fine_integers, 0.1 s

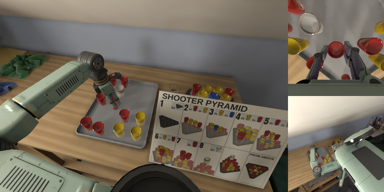R 634 261 65, 12 -13 -98, -71 -70 0, 46. Base. Head 12 48. Camera 233 16 585, 66 14 -74, 21 -98 0
63382,26068,6541,28225,-11865,2510,4619,0,0,0,2097,8361

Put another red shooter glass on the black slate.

63412,25968,8620,28247,-11852,2505,3860,-14,9,0,2087,8352
